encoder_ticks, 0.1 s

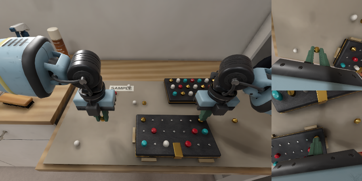R joints 97 54 -71 118 -97 98 -118, 436 -251 75, 0 0 -100, 0 -100 0, 0. L joints 126 34 -103 116 -84 80 -100, 422 119 93, 0 0 -100, -2 -100 0, 18. Torso joints 426. Base. Head 0 46. Camera 182 1 477, 70 0 -72, 0 -100 0
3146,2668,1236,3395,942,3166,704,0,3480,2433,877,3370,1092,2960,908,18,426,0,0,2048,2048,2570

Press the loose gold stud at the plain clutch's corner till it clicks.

3156,2681,1244,3382,955,3173,678,0,3479,2402,884,3371,1093,2960,940,0,426,0,0,2048,2049,2570
